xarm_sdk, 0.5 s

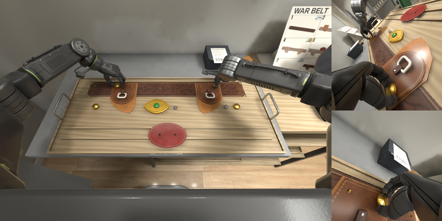R 591 -240 34, -2 0 -100, 93 -36 -2, 25, tips 13 21 105, 21 58 106, 5 57 105, -9 36 47, -18 35 43. L 592 230 34, 3 1 -100, -3 100 1, 25, tips 12 -20 105, 21 -56 105, 6 -58 105, -9 -36 47, -18 -35 43. Base. Head 0 58. Camera 124 0 551, 53 0 -85, 0 -100 0
right.set_servo_cartesian([590.8, -240.3, 34.5, -179.0, 0.4, 68.8])
right.set_gripper_position(259)
right.move_thumb(12.7, 20.5, 104.5)
right.move_index(20.8, 58.1, 105.8)
right.move_middle(5.3, 57.3, 105.1)
right.move_ring(-8.8, 35.7, 46.8)
right.move_little(-18.2, 34.7, 43.0)
left.set_servo_cartesian([591.9, 229.6, 34.4, 179.5, 1.8, -178.0])
left.set_gripper_position(260)
left.move_thumb(12.5, -19.7, 104.7)
left.move_index(20.8, -56.4, 105.4)
left.move_middle(5.5, -57.5, 105.4)
left.move_ring(-8.6, -36.3, 47.2)
left.move_little(-18.2, -34.8, 42.7)
base.move(0.0, 0.0, 0.0)
head.move(-0.1, 57.9)

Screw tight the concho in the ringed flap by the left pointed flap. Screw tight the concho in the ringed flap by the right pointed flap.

right.set_servo_cartesian([589.8, -240.4, 35.4, -178.4, -0.5, 112.1])
right.set_gripper_position(400)
right.move_thumb(12.7, 14.5, 104.5)
right.move_index(19.6, 64.8, 104.9)
right.move_middle(5.3, 63.8, 105.1)
right.move_ring(-8.8, 34.4, 51.9)
right.move_little(-18.0, 33.6, 48.2)
left.set_servo_cartesian([591.2, 230.7, 35.7, 181.7, 2.3, -135.1])
left.set_gripper_position(406)
left.move_thumb(12.5, -14.2, 104.7)
left.move_index(19.8, -65.1, 105.4)
left.move_middle(5.5, -64.9, 105.4)
left.move_ring(-8.5, -34.2, 53.9)
left.move_little(-17.5, -32.4, 48.5)
base.move(0.0, 0.1, 0.0)
